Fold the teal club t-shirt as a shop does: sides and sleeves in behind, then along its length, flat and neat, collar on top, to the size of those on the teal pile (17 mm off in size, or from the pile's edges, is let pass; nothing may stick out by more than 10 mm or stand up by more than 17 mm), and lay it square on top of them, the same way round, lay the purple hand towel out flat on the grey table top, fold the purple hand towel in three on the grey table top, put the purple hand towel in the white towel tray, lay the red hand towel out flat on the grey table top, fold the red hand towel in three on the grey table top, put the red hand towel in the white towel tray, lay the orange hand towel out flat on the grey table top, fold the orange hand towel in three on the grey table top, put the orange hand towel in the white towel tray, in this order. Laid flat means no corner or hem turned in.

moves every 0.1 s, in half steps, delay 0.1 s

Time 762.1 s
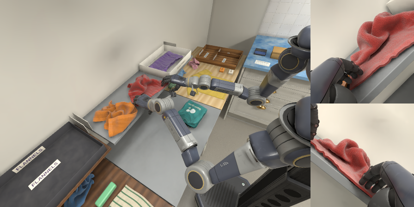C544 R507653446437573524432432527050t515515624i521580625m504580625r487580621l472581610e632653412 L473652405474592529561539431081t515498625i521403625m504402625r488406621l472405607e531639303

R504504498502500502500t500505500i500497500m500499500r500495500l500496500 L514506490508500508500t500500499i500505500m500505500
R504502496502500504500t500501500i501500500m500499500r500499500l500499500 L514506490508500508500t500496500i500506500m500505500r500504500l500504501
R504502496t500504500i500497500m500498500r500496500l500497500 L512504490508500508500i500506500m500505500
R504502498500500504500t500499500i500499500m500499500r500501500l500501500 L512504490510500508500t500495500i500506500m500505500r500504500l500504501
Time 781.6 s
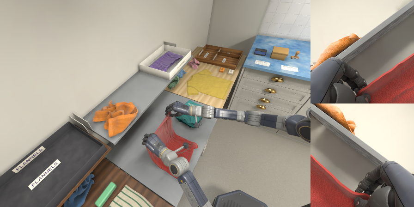C544 R506678411433571522433429522001t516540623i521556625m504555625r488549620l472553609e633683397 L477678367453571553547571447000t516460623i521445625m504446624r488450621l473448610e542688258

hold
hold
hold
hold
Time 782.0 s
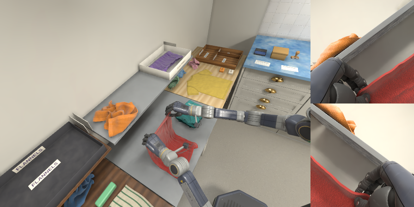C544 R506678411433571522433429522001t516540623i521556625m504555625r488549620l472553609e633683398 L477678367453571553547571447000t516460623i521445625m504446624r488450621l473448610e542688258

hold
hold
hold
hold
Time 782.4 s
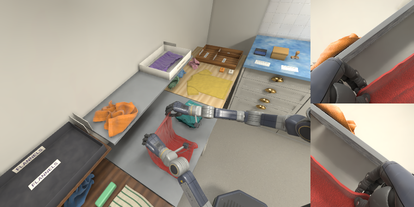C544 R506678411433571522433429522001t516540623i521556625m504555625r488549620l472553609e633683397 L477678367453571553547571447000t516460623i521445625m504446624r488450621l473448610e542688258

hold
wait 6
R488504508 L488504508
R472508518500500498500 L474510518
R466512522 L468512522498500498500
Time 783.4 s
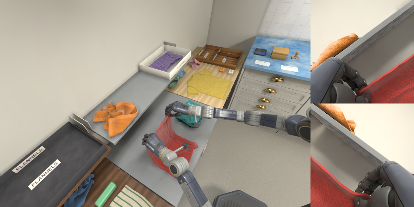C544 R504678412433571522433429522001t516540623i521556625m504555625r488549620l472553609e631681398 L475679369453571553547571447000t516460623i521445625m504446624r488450621l473448610e541686260

R468512522498500498500 L466512522
R470512520 L470510520498500498500
R472510520500500498500 L470508518
R470510520 L470510520
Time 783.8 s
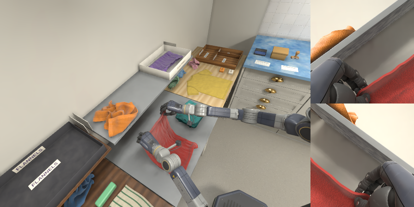C544 R496682417434572521431431523001t516540623i521556625m504555625r488549620l472553609e625677399 L468682374455573552548569446000t516460623i521445625m504446624r488450621l473448610e537681265

R472510518500500498500 L472510520498500500500
R484506510 L484506512
R496500502
hold
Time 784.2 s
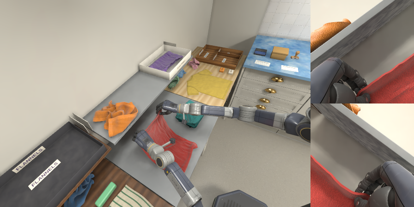C544 R491684421435573521430432523001t516540623i521556625m504555625r488549620l472553609e621673399 L462684377455573551548568445000t516460623i521445625m504446624r488450621l473448610e535678268

hold
hold
hold
hold
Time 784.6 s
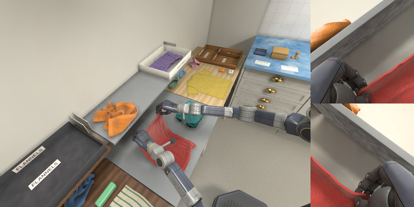C544 R491684421435573522431432523001t516540623i521556625m504555625r488549620l472553609e620673399 L463684377455573551548568445000t516460623i521445625m504446624r488450621l473448610e535678268

R502500498 L502500498
hold
R502498498
hold
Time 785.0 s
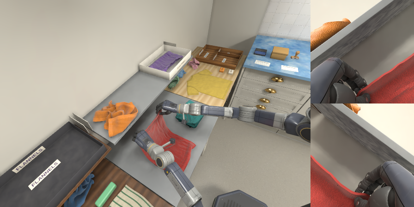C544 R491684421435573522431432523001t516540623i521556625m504555625r488549620l472553609e620674399 L462684377455573551548568445000t516460623i521445625m504446624r488450621l473448610e535678268

hold
hold
hold
hold
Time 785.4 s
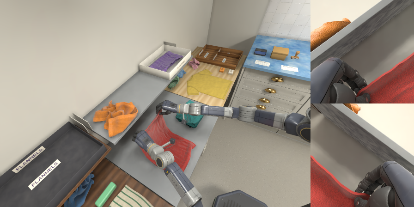C544 R491684421435573522431432523001t516540623i521556625m504555625r488549620l472553609e620673399 L462684377455573551548568445000t516460623i521445625m504446624r488450621l473448610e535678268

R504498498
R506498496 L504498496 B501500500
R506498494 L508498496e498496498 B503500500
R508498494 L508498494e498498496 B504500500
R510500494 L508498494e502504496 B505500500
